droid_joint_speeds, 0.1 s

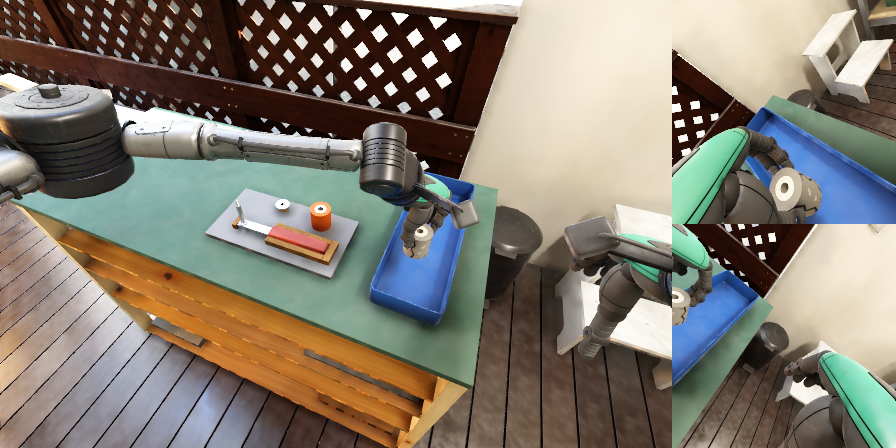R joints 74 60 -64 109 59 -70 39, 555 -215 196, 0 0 -100, 99 17 0, 96, tips 15 -12 123, 21 106 124, 4 106 126, -13 107 122, -28 104 102. L joints 88 24 -90 84 51 -62 56, 611 6 128, 1 0 -100, -97 22 -1, 37, tips 15 -19 125, 24 -71 125, 6 -71 125, -10 -43 56, -22 -42 51. Torso joints 239. Base. Camera 235 -81 541, 56 38 -74, 56 -83 -1

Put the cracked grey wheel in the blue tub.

[-0.01, 0.00, -0.01, 0.00, -0.01, 0.01, 0.00, 0.00, 0.000, 0.000, 0.000, 0.000, 0.000, 0.000, 0.000, 0.000, 0.000, 0.000, 0.000, 0.000, 0.000, 0.000, 0.000, -0.10, -0.04, -0.05, -0.10, -0.08, 0.11, 0.02, 0.77, 0.000, 0.000, 0.000, 0.000, 0.000, 0.000, 0.000, 0.000, 0.000, 0.000, 0.000, 0.000, 0.000, 0.000, 0.000, 0.004, 0.000, 0.000, 0.00]
